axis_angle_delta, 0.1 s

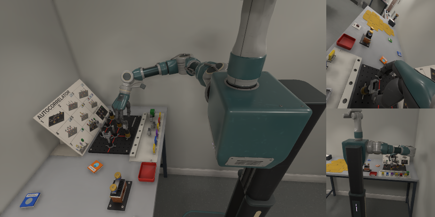R 504 -307 144, 0 2 -100, 32 95 2, 47, tips 15 16 124, 24 77 126, 6 77 125, -10 41 63, -22 40 58. Base. Camera 207 386 698, 10 -81 -57, -99 -9 -5

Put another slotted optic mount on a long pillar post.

position: -3.0 -0.8 0.1; rotation: -0.01 0.00 -1.00 17.5; gripper: 3.6; thumb: 0.0 0.4 0.0; index: 0.0 -0.6 -0.1; middle: 0.0 -0.5 0.0; ring: 0.0 -0.1 0.3; little: 0.0 0.0 0.2
base: 0.0 0.0 0.0
